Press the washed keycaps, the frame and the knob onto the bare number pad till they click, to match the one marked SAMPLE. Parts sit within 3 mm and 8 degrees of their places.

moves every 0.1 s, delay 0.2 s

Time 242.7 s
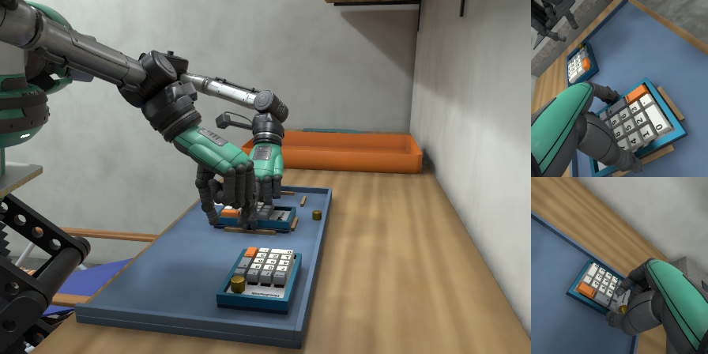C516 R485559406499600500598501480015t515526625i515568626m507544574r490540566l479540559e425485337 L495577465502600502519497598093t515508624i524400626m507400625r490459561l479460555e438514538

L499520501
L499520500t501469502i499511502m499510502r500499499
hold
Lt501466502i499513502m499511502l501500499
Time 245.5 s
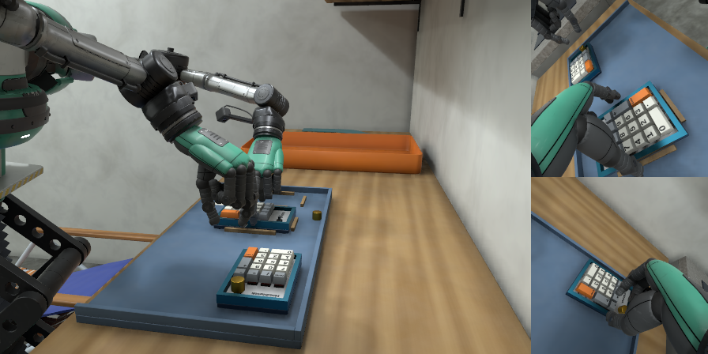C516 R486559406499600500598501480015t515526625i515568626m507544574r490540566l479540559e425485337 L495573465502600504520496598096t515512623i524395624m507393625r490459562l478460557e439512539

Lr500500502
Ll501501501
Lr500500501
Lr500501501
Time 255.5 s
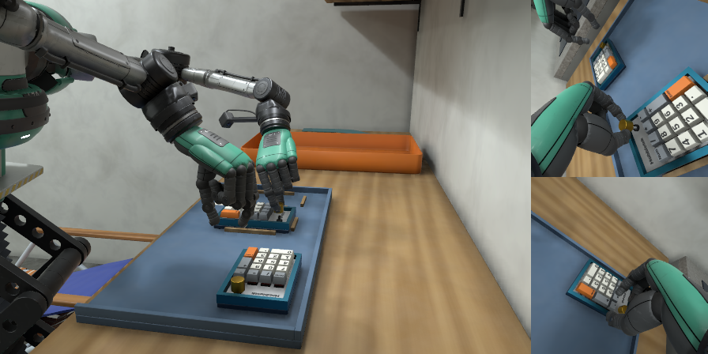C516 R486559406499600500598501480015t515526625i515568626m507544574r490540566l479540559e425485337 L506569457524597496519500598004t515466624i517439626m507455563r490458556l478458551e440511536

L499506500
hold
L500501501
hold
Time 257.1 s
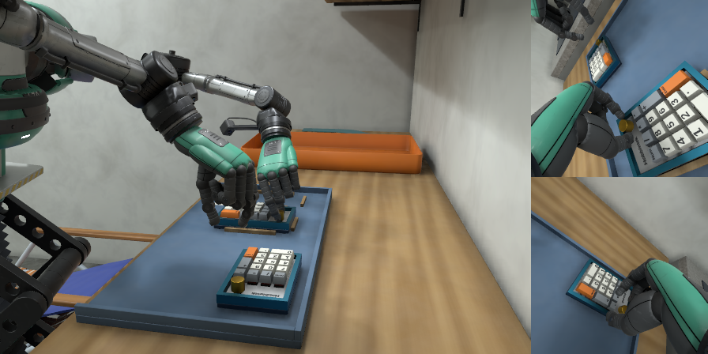C516 R486559406499600500598501480015t515526625i515568626m507544574r490540566l479540559e425485337 L506573457524597496519500598015t517474624i517432626m507456565r490457557l478459552e440513536

L501490499503500504500t499500500i499500500r500501504
L503486501505500508500
L505489507507500512500m500500501r500500502l500500502
L506495512507500513500
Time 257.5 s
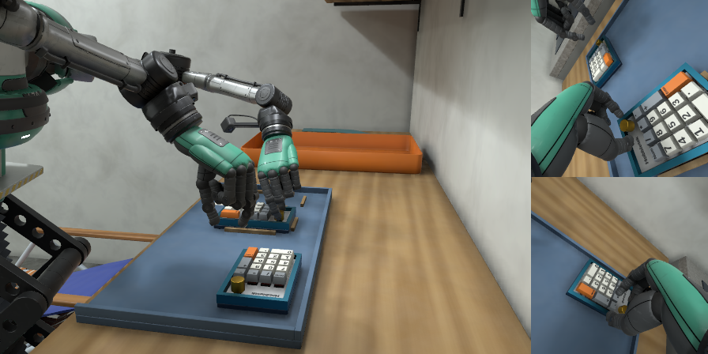C516 R486559406499600500598501480015t515526625i515568626m507544574r490540566l479540559e425485337 L507571457521598498519498598018t516476624i516430626m506457573r490460564l479461558e441512534

L505500512505499511500r500500501
L503503510503499507500
L500507505502500503500
L499509500
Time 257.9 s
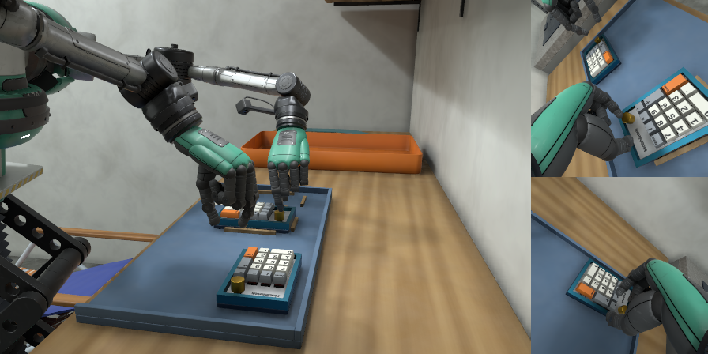C516 R486559406499600500598501480015t515526625i515568626m507544574r490540566l479540559e425485337 L508569461504600506519493598018t515476624i515430626m506457574r490460566l479461559e444510526

L499512500
L499514501
Li500497501
hold
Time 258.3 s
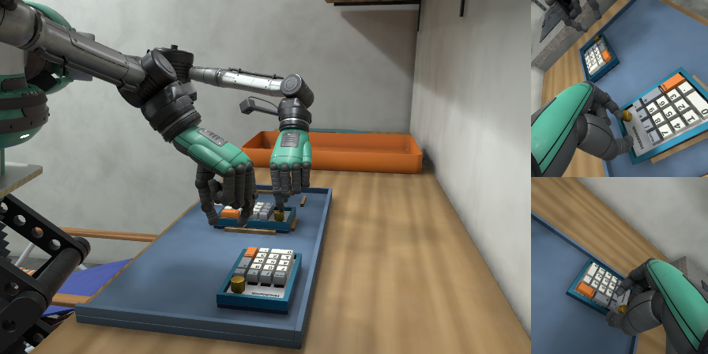C516 R485559406499600500598501480015t515526625i515568626m507544574r490540566l479540559e425485337 L508569462502600506519493598017t515476624i515432625m506457574r490460566l479461560e445511524

Li500495501
hold
Rt500496500i500503500 L499509503t500504500i500489502e500498500
Rt500491500i500509500 L499502503t500510500i500482502
Rt500486500i500514500 L498497502502500500500t500515500i501474501
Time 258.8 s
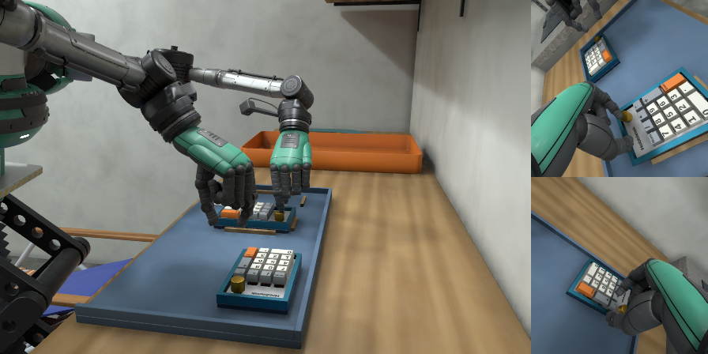C516 R485559406499600500598501480015t515526625i515568626m507544574r490540566l479540559e425485337 L508570461502600505519494598016t515476624i515433624m506457574r490460566l479461560e445511524

Rt500483500i500516500 L497494501501499500500t500517500i501467498
Rt500482500i500517500 L497490503501497500500t500518500i501474497
Rt500482500i500517500 L495483508500493500500t500518499i500488498
Rt500482498i500517498 L492479514499488500500t500516498i499495499
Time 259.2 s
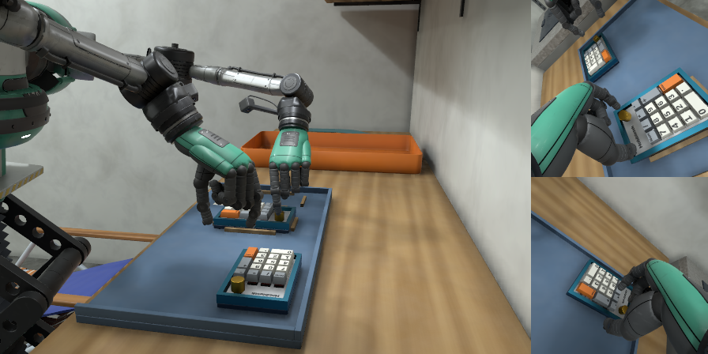C516 R486559406499600500598501480035t515512625i515582626m507544574r490540566l479540559e425485337 L508569463501600507518493598044t515491625i516407625m506457574r490460566l479461560e445509526

Rt500487498i500511498 L489477520498483500500i499500500
L487477524498480500500e479485543
L485478526498479500500e476484542
L485480526497479500500e474486539
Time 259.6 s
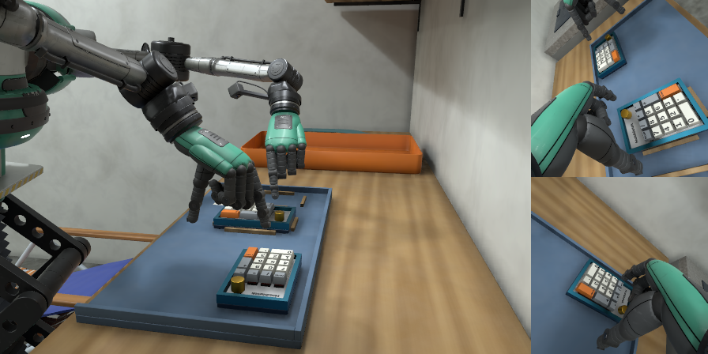C516 R486559406499600500598501480068t515490624i515604624m507544574r490540566l479540559e425485337 L504560468501600506502494600071t515511623i515394623m506457574r490460566l479461560e440506538

L485483524497479500500
L486486522498481500500
L488490519499484500500
L491494514499488500500
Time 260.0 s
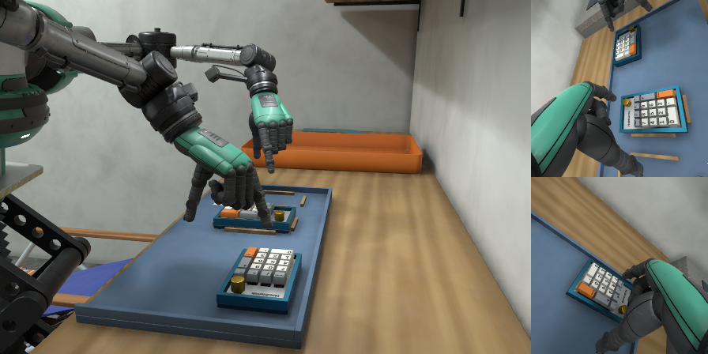C516 R485559406499600500598501480072t515488623i515605624m507544574r490540566l479540559e425485337 L498552478500600503470498596072t515512623i515394623m506457574r490460566l479461560e429500554

L494498509499492500500
L497500505499496500500
L499501503500498500500
hold
